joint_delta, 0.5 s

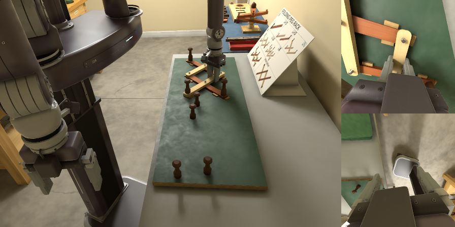R joints 40 25 27 123 0 5 22, 270 -363 227, 0 0 -100, -88 -47 0, 94. L joints 46 82 -8 103 -2 3 24, 317 452 44, 0 0 -100, 92 -38 0, 27. Torso joints 940. Base. Camera 608 -536 633, -38 69 -61, 90 43 -7

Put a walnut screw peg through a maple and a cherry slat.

L499492501507496501510519 B500500500
